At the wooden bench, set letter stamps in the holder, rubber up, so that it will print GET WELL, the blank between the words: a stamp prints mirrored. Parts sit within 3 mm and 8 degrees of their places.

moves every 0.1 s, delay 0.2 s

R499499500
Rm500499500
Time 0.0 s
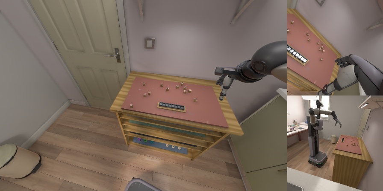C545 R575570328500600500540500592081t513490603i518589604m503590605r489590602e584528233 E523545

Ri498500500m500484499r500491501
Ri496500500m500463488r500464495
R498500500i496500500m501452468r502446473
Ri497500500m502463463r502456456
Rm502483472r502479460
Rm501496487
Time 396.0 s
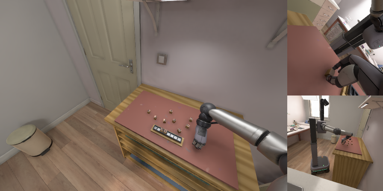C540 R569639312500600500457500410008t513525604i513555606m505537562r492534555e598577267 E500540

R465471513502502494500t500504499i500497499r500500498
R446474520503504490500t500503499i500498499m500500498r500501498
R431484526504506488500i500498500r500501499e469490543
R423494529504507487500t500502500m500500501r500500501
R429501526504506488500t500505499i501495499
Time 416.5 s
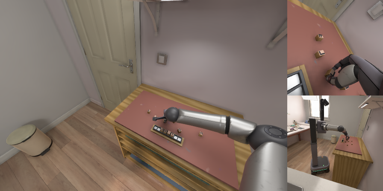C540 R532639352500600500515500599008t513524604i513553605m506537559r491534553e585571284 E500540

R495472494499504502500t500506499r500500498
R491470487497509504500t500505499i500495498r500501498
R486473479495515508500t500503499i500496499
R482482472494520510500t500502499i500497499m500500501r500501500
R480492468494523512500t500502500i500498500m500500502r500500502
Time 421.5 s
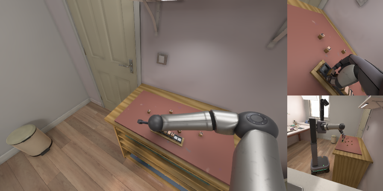C540 R520635336500600499551501586009t512524604i512555605m505536562r491533556e575565292 E500540

Rt500501500
hold
hold
R500500500
Rt500505499i500498500
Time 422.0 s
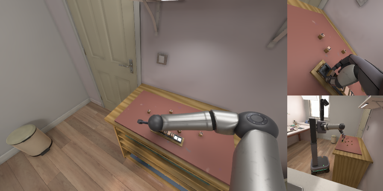C540 R520635336500600499551501586012t513521605i512555605m505536562r491533556e575565292 E500540

hold
hold
hold
hold
Rt500501500
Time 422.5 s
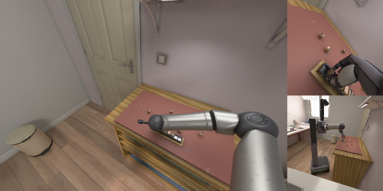C540 R520635336500600500552500586009t512524604i512556606m505536562r491533556e575565292 E500540

hold
hold
hold
hold
hold
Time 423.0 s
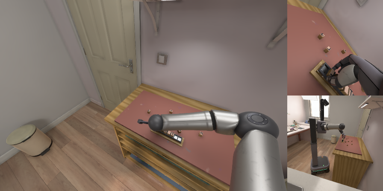C540 R520635336500600499552501586009t512524605i512555605m505536562r491533556e575565291 E500540

hold
hold
hold
hold
hold
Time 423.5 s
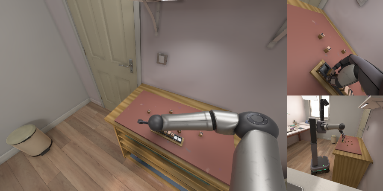C540 R520635336500600499551501586009t512524605i513555605m505536562r491533556e575565292 E500540

hold
hold
Rt501500500
hold
hold
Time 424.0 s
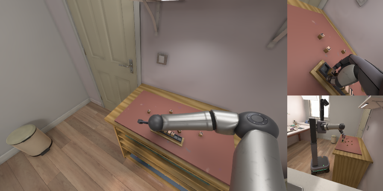C540 R520635336500600499552501586010t512524605i512557606m505537562r491533556e575565292 E500540

Rt500501500
hold
hold
hold
hold
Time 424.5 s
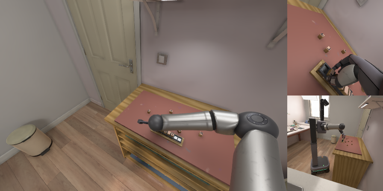C540 R520635336500600499551501586010t513523605i513555605m505536562r491533556e575565292 E500540

hold
Rt500494500i500506500
Rt500485499i500517500
Rt500480499i501522499
Rt500485500i500516500
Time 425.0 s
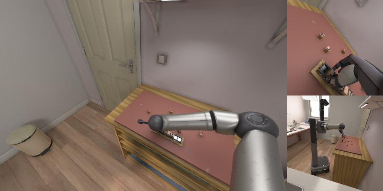C540 R520635336500600499551501586014t513521605i513557605m505537562r491533556e575565292 E500540

Ri500507500
Rt500498500
R499495500i500499500e502502499
R499492499i500499500
R499486500t501501500
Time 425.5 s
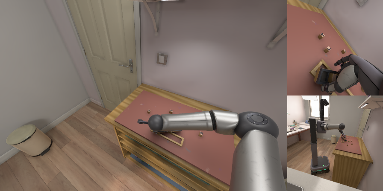C540 R520635336500600499551501586041t512502604i513576605m505537562r491533556e575565292 E500540

R499482500t501501500
R499480499t502504500i500496500
R499483499t501501500i500499500
R499488499
Rt500499500
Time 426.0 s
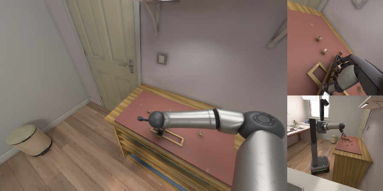C540 R520629336500600499551501586038t513505604i513573605m505536562r491533556e576563290 E500540

hold
hold
hold
hold
hold
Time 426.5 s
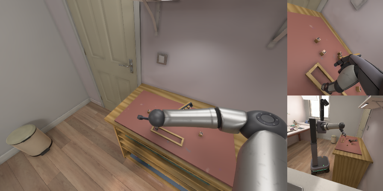C540 R520627336500600499552501586039t513504604i513574605m505536562r491533556e576562290 E500540

hold
hold
hold
hold
hold
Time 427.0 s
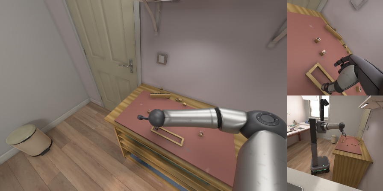C540 R520627336500600499552501586039t513504604i513574605m505536562r491533556e576562290 E500540

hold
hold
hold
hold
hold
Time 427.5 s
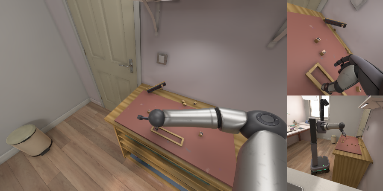C540 R520627336500600499551501586039t513504604i513574605m505536562r491533556e576562290 E500540

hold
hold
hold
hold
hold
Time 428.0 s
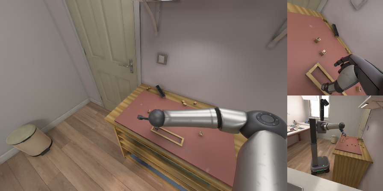C540 R520627336500600499551501586039t513504604i513574605m505536562r491533556e576562290 E500540

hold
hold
B503500500
B514502499
B529503499
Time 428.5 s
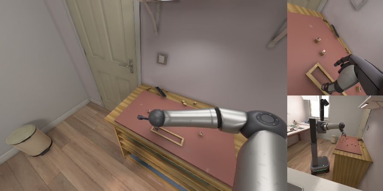C540 R520627336500600499552501586039t513504604i513574605m505536562r491533556e576562290 E500540

B542505498
B547505498
B542505498
B529503499
hold
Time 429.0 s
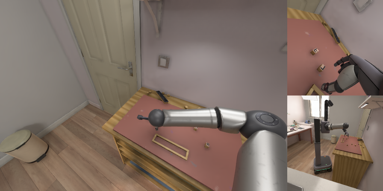C540 R520627335500600499551501586039t513504604i513574605m505536562r491533556e576562286 E500540

hold
hold
hold
hold
hold
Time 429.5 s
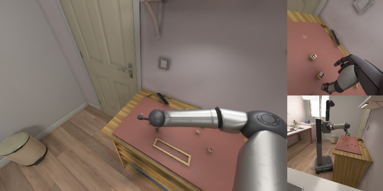C540 R520626336500600500551500586039t513504604i513574605m505536562r491533556e576562291 E500540

hold
hold
R508499500499499498500t500505500i500496500
R518500502497498495500t500504500
R533500504495496491500t500510500i500491500m500500498r500501498
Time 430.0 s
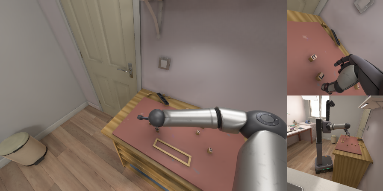C540 R520627336500600499551501586039t513504604i513574605m505536562r491533556e576562290 E500540

R544499505494494488500t500502500i500498500m499500500r500501500
R556499506493493485500t500508500i500492500m500500499r500500499e522500480
R564500507492492482500t500498500i500502500m500500501r500500501e525502477
R570500508491491480500e523504477
R572501508491491479500m500500501e522504477
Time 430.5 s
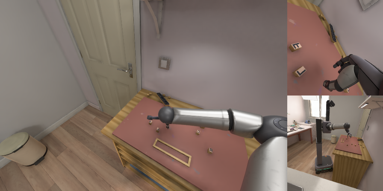C540 R537627338515599492545500589026t513513604i513565605m505536561r491534555e582561285 E500540

R572503508492491479500
R570507507493491480500
R564511507494492481500
R557514506495493483500
R544514504496494486500
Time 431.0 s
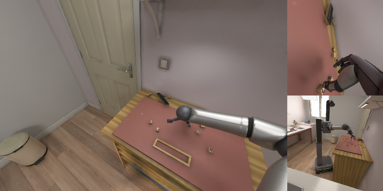C540 R568628341544588485533500594031t513509604i513569605m505536562r491534556e591563275 E500540

R533511503497496490500
R519507501e504507496
R508503500499499497500
hold
hold
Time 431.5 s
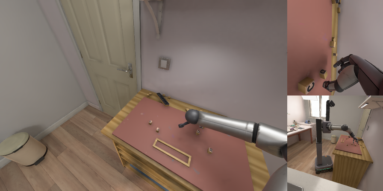C540 R585633342559579484527500596031t513509604i513569605m505536562r491534556e594565272 E500540

hold
R502505500t500509500i500492500
R505511499t500513500i500488500
R507516499501499500500t500513500i500488500
R507516498t500511500i500489500
R505514499t500503500i500494500
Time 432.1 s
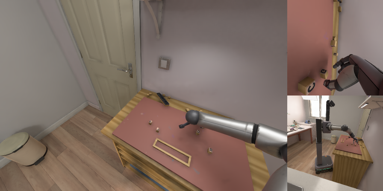C540 R586635342559579484526500596022t513515605i513563606m505536562r491534556e594566272 E500540

R504510499t500503500i500496500
Rt500500499i500497499
R500502499t501505499i501493498m500500499r500500499
Rt500501500i500498500m500500501r500499500
Rt500505499i500495499m500500499r500500499
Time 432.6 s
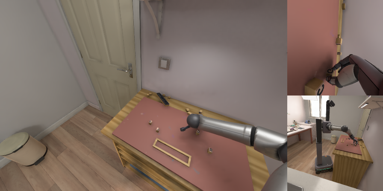C540 R589640342560579485526500597008t513524604i513553606m505536562r491534556e595568272 E500540

Rt501506498i501494498m500500497r500500497
Rt500507498i501493498m500500497
Rm500500497
Rm500500497r500500498
Rt501506499r500500498
Rm500500497r500500498
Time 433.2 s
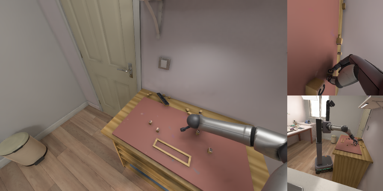C540 R589641342560579485526499597005t512526604i513550605m505537559r491534552e595568271 E500540

R499497500
R499492500m500500498r500501498
R499486500t501505499i501495499
R499479499i501496499
R498475499500500502500t500504499m500500501r500500501
